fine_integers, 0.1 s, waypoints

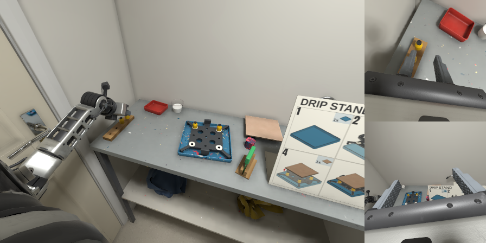R 397 -179 585, 86 48 -19, 49 -87 0, 110. L 467 600 85, 65 31 -70, 43 -90 0, 38. Base. Head 33 38. Camera 112 47 500, 66 43 -61, 55 -84 0
39692,-17857,58539,-21337,-5638,-17568,11000,46681,59993,8549,-26764,-6093,-11361,3830,0,0,0,5773,6613

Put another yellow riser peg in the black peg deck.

39722,-17779,58579,-21342,-5634,-17570,11000,45477,62368,8442,-26316,-6838,-11304,3831,-1,-3,-3,5752,6588
